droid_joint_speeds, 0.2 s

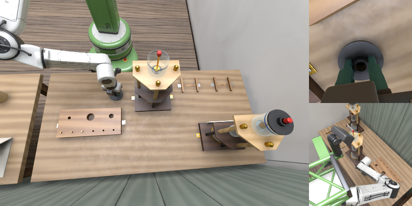R joints 21 69 -127 113 53 -68 115, 659 221 745, 0 0 -100, -13 -99 0, 29. Torso joints 468. Base. Camera 964 424 1541, -31 4 -95, -7 100 7

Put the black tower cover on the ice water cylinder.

[0.02, 0.25, 0.13, 0.31, 0.19, -0.12, 0.10, 1.00, 0.000, 0.000, 0.000, 0.00]
